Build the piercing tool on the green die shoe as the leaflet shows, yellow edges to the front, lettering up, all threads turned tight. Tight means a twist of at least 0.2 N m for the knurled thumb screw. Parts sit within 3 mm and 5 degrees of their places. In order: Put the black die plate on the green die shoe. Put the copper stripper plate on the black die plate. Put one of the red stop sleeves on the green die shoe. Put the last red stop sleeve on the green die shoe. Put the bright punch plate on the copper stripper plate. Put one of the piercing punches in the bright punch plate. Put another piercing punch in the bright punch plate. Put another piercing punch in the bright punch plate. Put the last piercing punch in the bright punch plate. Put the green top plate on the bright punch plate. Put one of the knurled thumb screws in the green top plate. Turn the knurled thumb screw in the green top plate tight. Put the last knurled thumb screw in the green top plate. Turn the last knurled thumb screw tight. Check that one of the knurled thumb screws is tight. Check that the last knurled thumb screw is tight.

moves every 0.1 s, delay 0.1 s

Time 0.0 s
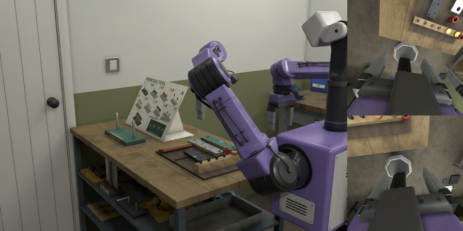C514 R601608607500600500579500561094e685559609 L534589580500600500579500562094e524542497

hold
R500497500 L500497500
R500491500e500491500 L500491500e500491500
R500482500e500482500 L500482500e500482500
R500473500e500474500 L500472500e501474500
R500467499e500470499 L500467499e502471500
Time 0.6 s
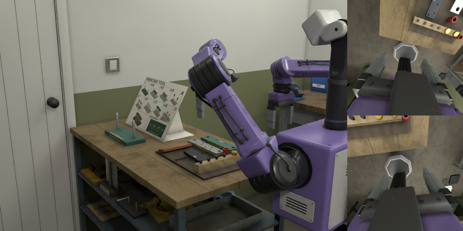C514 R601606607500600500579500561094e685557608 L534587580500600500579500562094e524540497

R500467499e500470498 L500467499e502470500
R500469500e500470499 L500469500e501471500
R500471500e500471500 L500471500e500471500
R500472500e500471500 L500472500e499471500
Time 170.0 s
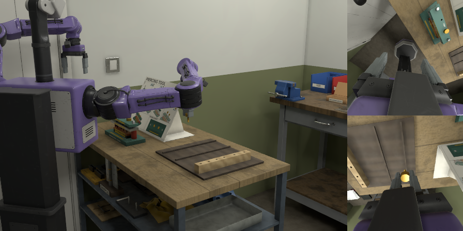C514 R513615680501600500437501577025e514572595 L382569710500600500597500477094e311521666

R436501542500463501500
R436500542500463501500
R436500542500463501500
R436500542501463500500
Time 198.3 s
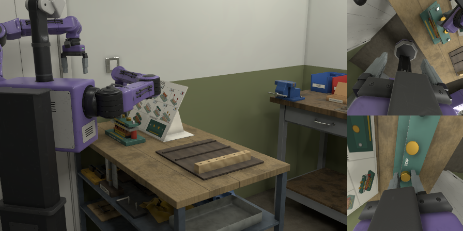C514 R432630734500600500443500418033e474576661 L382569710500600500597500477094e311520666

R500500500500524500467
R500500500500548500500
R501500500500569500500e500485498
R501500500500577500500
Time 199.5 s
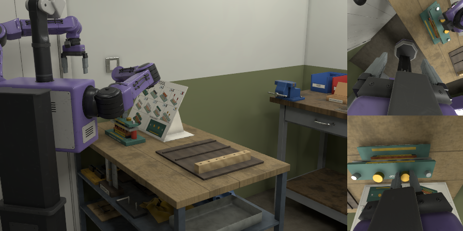C514 R433630734500600501432499574025e472563660 L382569710500600500597500477094e311521666

R499500500499582500500e489482499
R499500500499581500500
R499500500499581500500
R498500501499582500500e484483500
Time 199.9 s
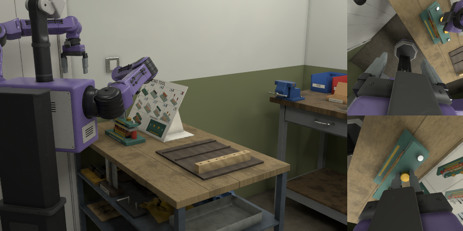C514 R433630734500600501514499599025e469557660 L382569710500600500597500477094e311521666

R498500501499582500500
R499500501500582500500
R499500501500582500500e482484500
R499500501500582500500
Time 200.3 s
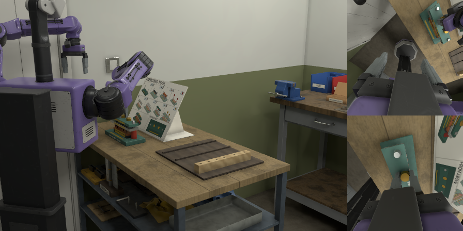C514 R433630733500600500590500543025e464552659 L382568710500600500597500477094e311521666

R499500502500582500500
R499500502500582500500e479487499
R499500502500582499500
R500500502500582499500
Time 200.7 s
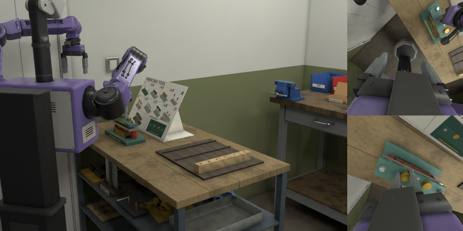C514 R432630733500600500591500458025e458547659 L382569710500600500597500477094e311521666

R500500501500582499500
R499500501500578500500e478490498
R500500501500558500500
hold
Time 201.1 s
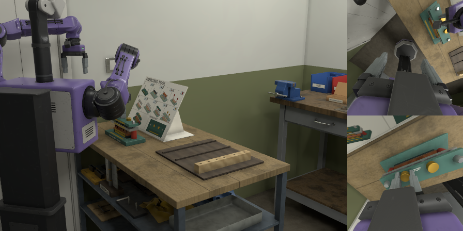C514 R432631734500600500527500404025e450543658 L382569710500600500597500477094e311521666

hold
hold
hold
hold
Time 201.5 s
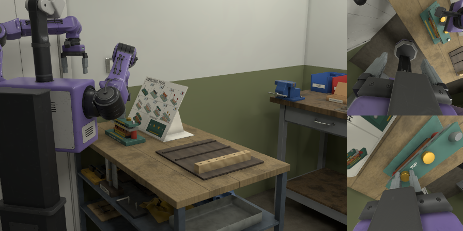C514 R432631734500600500498500400025e448543658 L382569710500600500597500477094e311521666

R500500500500508500500
R500500500500514500500
R500500500500514500500
hold
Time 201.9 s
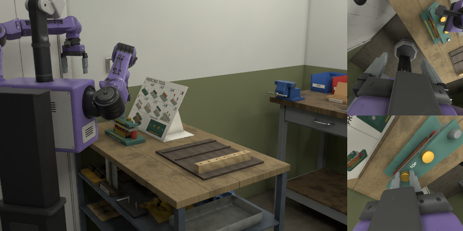C514 R432631734500600500495500400025e448542658 L382569710500600500597500477094e311521666

hold
hold
hold
R500500500500481500510
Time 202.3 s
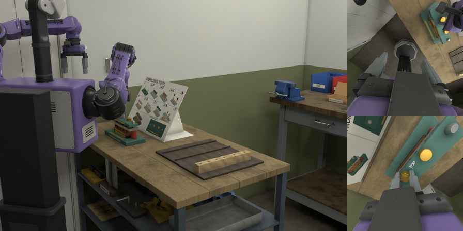C514 R432631734500600500485500401025e447542658 L382569710500600500597500477094e311521666

R500500500500460500508
R500500500500442500500e518507501
R500500500500435500500
R500500501500433500500
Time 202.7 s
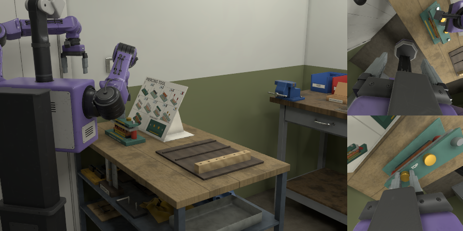C514 R432630734500600500516500401025e450543658 L382569710500600500597500477094e311521666

R500500501501435500500
R500500500501452500500
hold
R500500499500488500500
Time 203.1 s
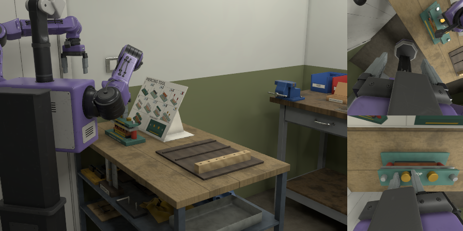C514 R433631734500600500575500433033e455545659 L382569710500600500597500477094e311521666

R500500500
hold
hold
hold
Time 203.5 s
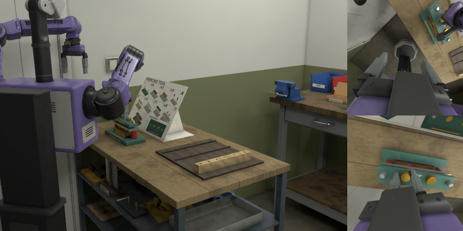C514 R432631734500600500581500442033e456546659 L382569710500600500597500477094e311521666

hold
hold
R500500500500521500467e497498500
R500500500500541500500
R500500500500558500500
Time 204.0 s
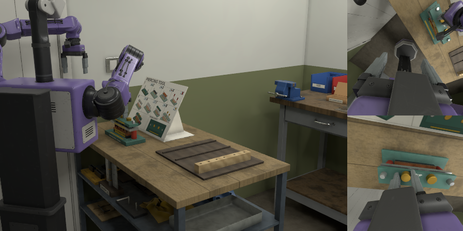C514 R433630734500600500575500434025e456546659 L382569710500600500597500477094e311521666

R499500500500565500500
R499500500500567500500e481493499
R500500500500565500500
R500500501500549500500
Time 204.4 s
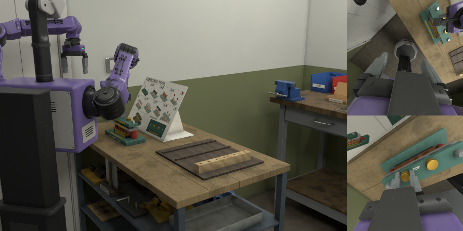C514 R432631734500600500519500402025e450543658 L382569710500600500597500477094e311521666

hold
hold
hold
hold
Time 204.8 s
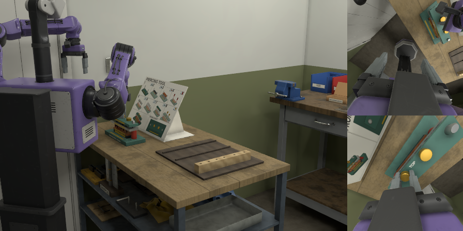C514 R432631734500600500486500401025e447542658 L382569710500600500597500477094e311521666

hold
R500500500500508500500
R500500500500514500500
R500500500500514500500
hold
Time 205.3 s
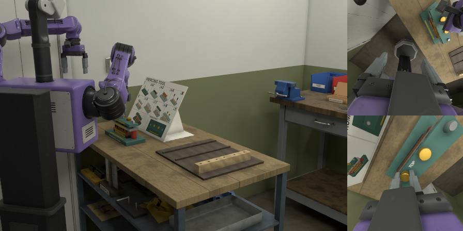C514 R432630734500600500480500402025e447542658 L382569710500600500597500477094e311521666

hold
hold
hold
R500500500500481500510
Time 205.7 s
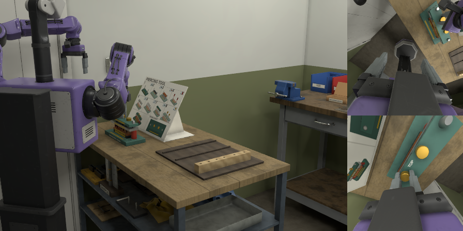C514 R432630734500600500473500404025e446542658 L382569710500600500597500477094e311521666

R500500500500460500508
R500500500500443500500e519506502
R501500500500436500500
R501500500500434500500
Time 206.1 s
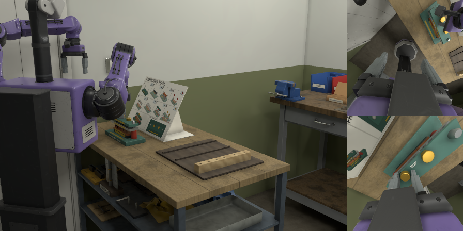C514 R432630734500600500504500400033e448543658 L382569710500600500597500477094e311521666

R501500500500436500500
R500500500500453500500
R500500500500472500500
hold
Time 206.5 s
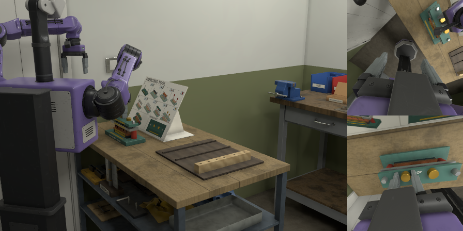C514 R433631734500600500565500424033e454545659 L382569710500600500597500477094e311521666

hold
hold
hold
hold
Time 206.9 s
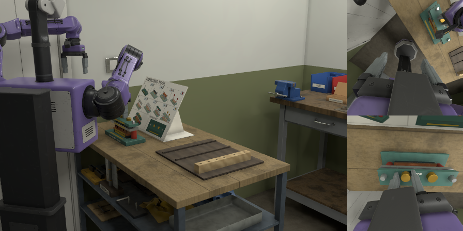C514 R433631734500600500573500431033e455545659 L382569710500600500597500477094e311521666

hold
R500500500500521500467e497498499
R500500500500541500500
R500500500500558500500
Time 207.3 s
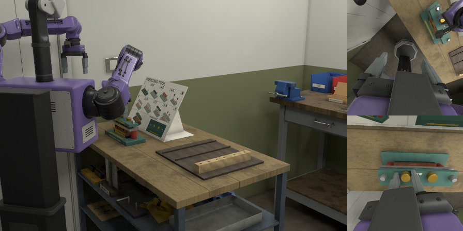C514 R432631734500600500570500429031e455545659 L382569710500600500597500477094e311521666

R499500500500565500500
R499500500500567500500e481493498
R499500500500565500500
R500500500500548499500
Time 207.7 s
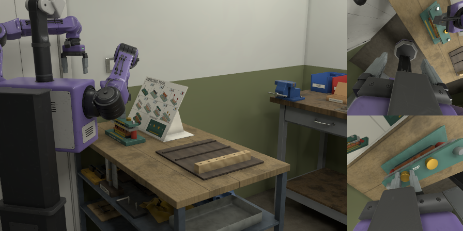C514 R433631734500600500514500401025e449543658 L382569710500600500597500477094e311521666

R500500500500529499500
hold
hold
R500500500500502500500
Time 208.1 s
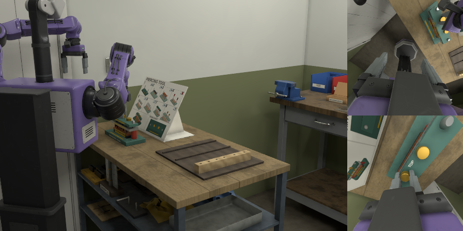C514 R432631734500600500474500404025e446542658 L382569710500600500597500477094e311521666

hold
hold
R500500500500508500500
R500500500500514500500
R500500500500514500500
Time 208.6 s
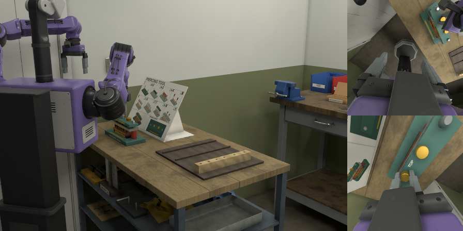C514 R432631734500600500472500404025e446542658 L382569710500600500597500477094e311521666

hold
hold
hold
hold
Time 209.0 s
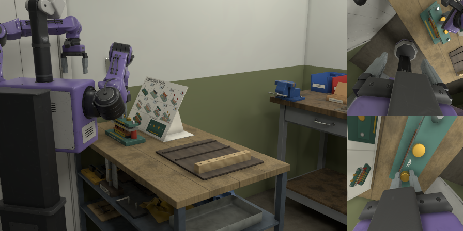C514 R432631734500600500460500408025e444542658 L382569710500600500597500477094e311521666

hold
R500500500500480500510
R500500500500460500508e514503501
R500501500500443500500
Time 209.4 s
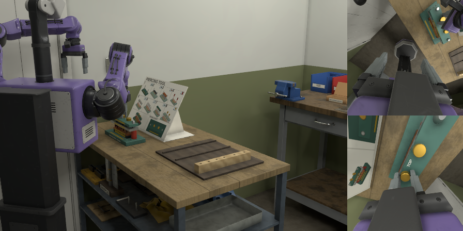C514 R432630734500600500468500405035e445542658 L382569710500600500597500477094e311521666

R501500500500436500500
R501500500500433500500
R501500500500436500500e521508501
R500500500500452500500
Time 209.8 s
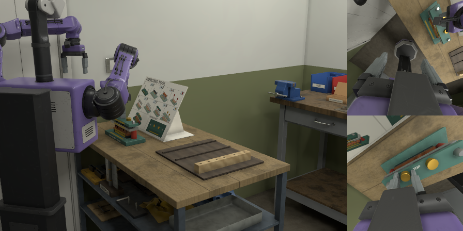C514 R432631734500600500534500406033e450543659 L382569710500600500597500477094e311521666

hold
hold
hold
hold
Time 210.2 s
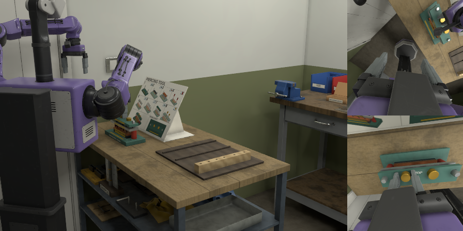C514 R432631734500600500562500422033e454545659 L382569710500600500597500477094e311521666

hold
hold
hold
R500500500500520500467
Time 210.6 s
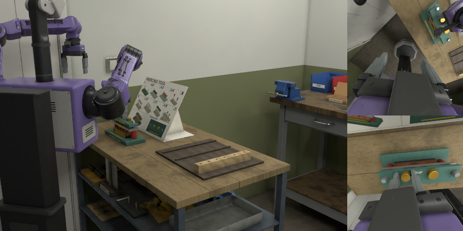C514 R432631734500600500563500422033e454545659 L382569710500600500597500477094e311521666

R500500500500541500500
R500500500500557500500
R500500500500565500500e482493498
R500500500500568500500
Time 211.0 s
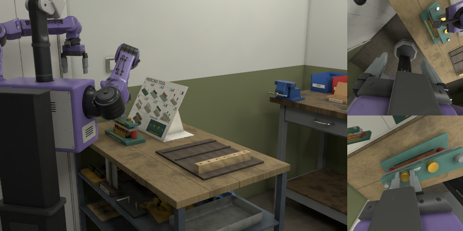C514 R433631734500600500528500404025e451544659 L382569710500600500597500477094e311521666

R500500500500565500500
R500500500501549500500
hold
hold
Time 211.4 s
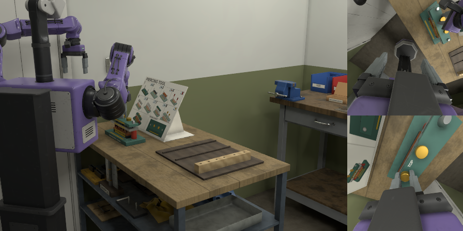C514 R432631734500600500466500406025e446542658 L382569710500600500597500477094e311521666

hold
hold
hold
R500500500500508500500
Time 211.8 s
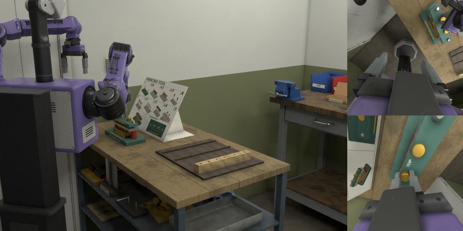C514 R432631734500600500460500408025e445541658 L382569710500600500597500477094e311521666

R500500500499514500500
R500500500500514500500
hold
R500500500500505500500
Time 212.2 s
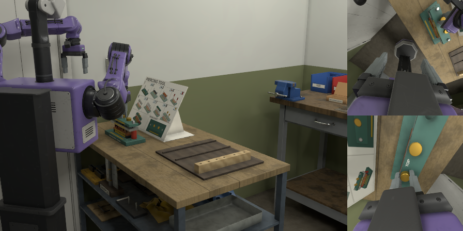C514 R432631734500600500452500412025e444541658 L382569710500600500597500477094e311521666

hold
hold
hold
hold
hold
